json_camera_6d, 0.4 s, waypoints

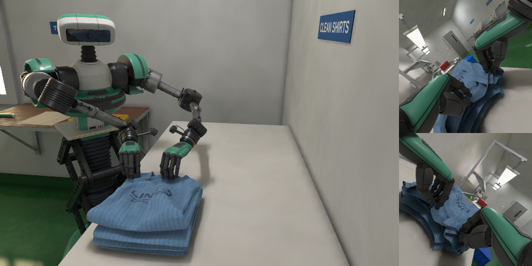R -235 154 1125, 11 98 -14, 20 -16 -97, 0, tips 16 38 126, 22 53 126, 1 52 127, -13 47 122, -27 49 109. L -119 156 1118, -22 98 1, 52 11 84, 0, tips 17 -47 122, 25 -56 126, 3 -53 124, -13 -49 122, -28 -51 109. Base. Camera 589, 0 -95 -32
{"right": {"position": [-0.235, 0.154, 1.125], "rotation": [0.973, -0.076, 0.218, 0.204, -0.163, -0.965], "gripper": 0.000, "thumb": [0.016, 0.038, 0.126], "index": [0.022, 0.053, 0.126], "middle": [0.001, 0.052, 0.127], "ring": [-0.013, 0.047, 0.122], "little": [-0.027, 0.049, 0.109]}, "left": {"position": [-0.119, 0.156, 1.118], "rotation": [-0.823, -0.187, 0.536, 0.524, 0.110, 0.844], "gripper": 0.000, "thumb": [0.017, -0.047, 0.122], "index": [0.025, -0.056, 0.126], "middle": [0.003, -0.053, 0.124], "ring": [-0.013, -0.049, 0.122], "little": [-0.028, -0.051, 0.109]}, "base": [0.000, 0.000, 0.000]}

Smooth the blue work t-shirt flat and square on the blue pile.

{"right": {"position": [-0.236, 0.151, 1.133], "rotation": [0.973, -0.080, 0.217, 0.199, -0.192, -0.961], "gripper": 0.000, "thumb": [0.019, 0.078, 0.105], "index": [0.019, 0.031, 0.116], "middle": [0.005, 0.038, 0.120], "ring": [-0.013, 0.047, 0.122], "little": [-0.027, 0.049, 0.109]}, "left": {"position": [-0.119, 0.156, 1.118], "rotation": [-0.828, -0.185, 0.529, 0.518, 0.109, 0.848], "gripper": 0.000, "thumb": [0.019, -0.072, 0.107], "index": [0.019, -0.036, 0.117], "middle": [0.004, -0.045, 0.120], "ring": [-0.013, -0.050, 0.121], "little": [-0.028, -0.051, 0.109]}, "base": [0.000, 0.000, 0.000]}
